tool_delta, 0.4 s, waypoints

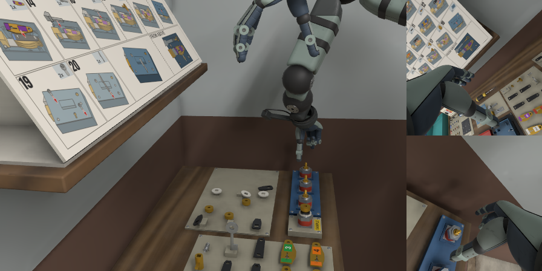R 255 429 996, 0 100 0, 58 0 82, 58, tips 12 -8 104, 13 88 104, 5 37 63, -8 34 55. L 99 87 558, 0 100 0, 100 0 -9, 81, tips 13 10 103, 18 -89 104, 3 -89 105, -11 -90 102. Base. Camera 1320, -2 34 94, 100 6 0

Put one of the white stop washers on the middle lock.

R505487498500500499491t500507499i500490498m500500500r500500500 L500500500500500500500 B500500500
